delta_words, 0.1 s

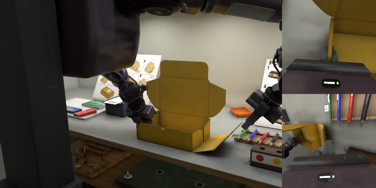R 343 369 947, -49 80 34, 66 60 -46, 0. L 13 434 1148, 32 82 47, 82 0 -57, 9. Base. Camera 1264, -1 25 97, 100 5 0

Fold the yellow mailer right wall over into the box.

R left 14 down 33 away 10 tipaway 3 tipleft 4 open 40 L right 1 down 2 tipright 1 close 1 B500500500
